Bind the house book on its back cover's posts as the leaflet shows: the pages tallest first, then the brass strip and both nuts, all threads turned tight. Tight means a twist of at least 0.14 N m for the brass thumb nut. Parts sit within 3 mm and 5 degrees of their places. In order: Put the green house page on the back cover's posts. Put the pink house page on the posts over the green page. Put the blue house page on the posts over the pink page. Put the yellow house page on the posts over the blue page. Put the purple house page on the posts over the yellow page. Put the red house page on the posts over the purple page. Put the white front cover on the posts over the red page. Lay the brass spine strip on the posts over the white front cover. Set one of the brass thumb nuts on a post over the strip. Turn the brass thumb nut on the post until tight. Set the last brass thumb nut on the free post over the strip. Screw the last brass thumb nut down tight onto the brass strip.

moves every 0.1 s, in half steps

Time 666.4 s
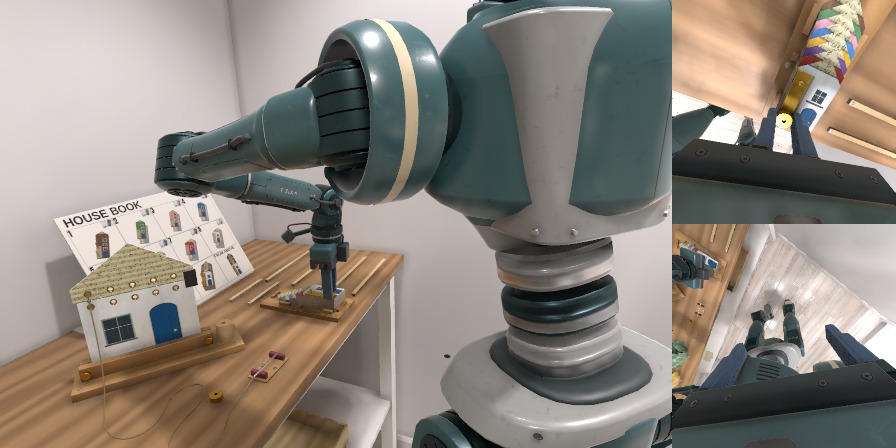C516 R573493431499600500594500534110e648442425 L491600446500600500533500594020e443517397

L500500500498602501500
L500500500500600500500
L500500500498596501500
L500500500498560501500
L500500500500524500500
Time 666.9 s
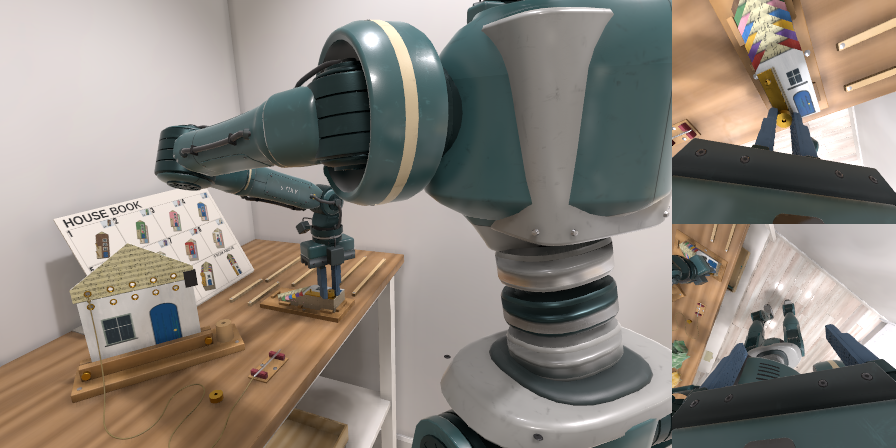C516 R573493431499600500594501534110e647442425 L491600446500600500587500549020e443515398

hold
hold
L501500502500538500500
L501500502500568500500
L501500502500552500500
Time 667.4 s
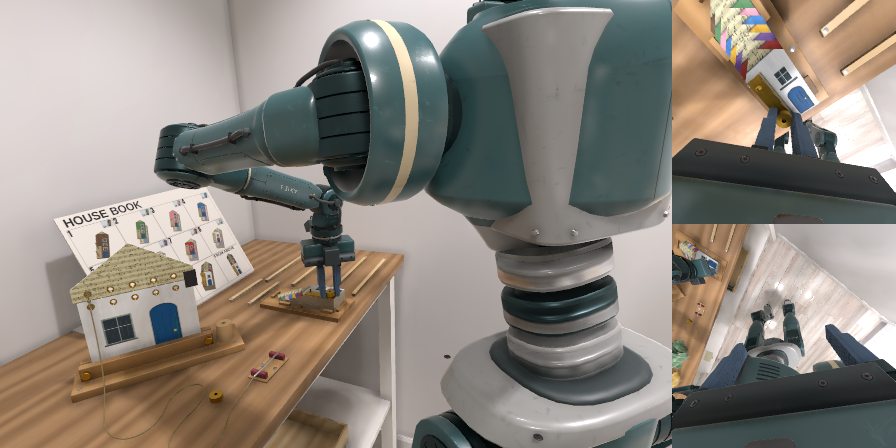C516 R572493431499600500594500534110e647442425 L491600446500600500598500521021e443514398

hold
hold
L500500500500502500500
hold
L500500500500502500514
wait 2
